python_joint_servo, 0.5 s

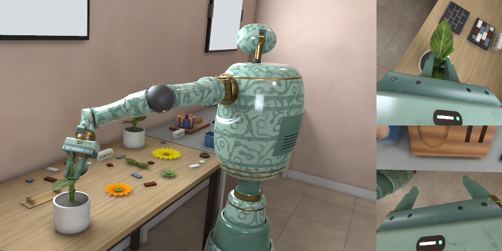R joints 66 -1 70 90 68 138 18, 405 -536 989, 0 0 -100, 49 -87 0, 110. L joints 80 100 -100 87 86 -98 -32, 202 763 989, -33 55 -77, 85 52 0, 26. Torso joints 384. Base. Camera -810 1314 1508, 65 -71 -28, -71 -70 9
right.servo_j([1.158, -0.009, 1.214, 1.577, 1.185, 2.402, 0.323])
right.gripper.move(0.110)
left.servo_j([1.392, 1.747, -1.740, 1.510, 1.499, -1.704, -0.559])
left.gripper.move(0.026)
torso.move(0.384)
base.move(0.000, 0.000, 0.000)

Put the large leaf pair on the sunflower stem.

right.servo_j([1.159, -0.011, 1.214, 1.579, 1.183, 2.402, 0.321])
left.servo_j([1.372, 1.727, -1.765, 1.488, 1.483, -1.654, -0.558])
left.gripper.move(0.020)
